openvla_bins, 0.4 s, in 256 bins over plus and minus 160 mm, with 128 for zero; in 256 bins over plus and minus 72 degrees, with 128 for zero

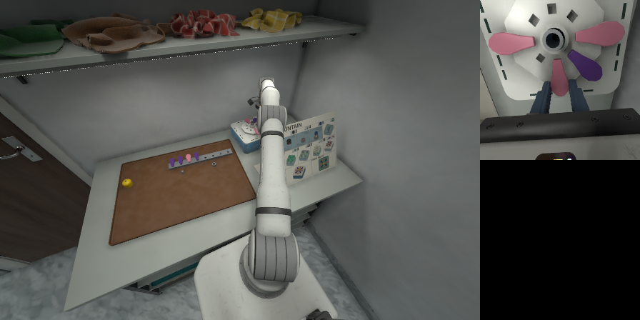R 136 -236 1009, 0 68 73, -45 -65 61, 27. Base. Camera 706, 0 -67 -74

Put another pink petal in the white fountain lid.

128 129 129 128 128 128 1 128 128 128
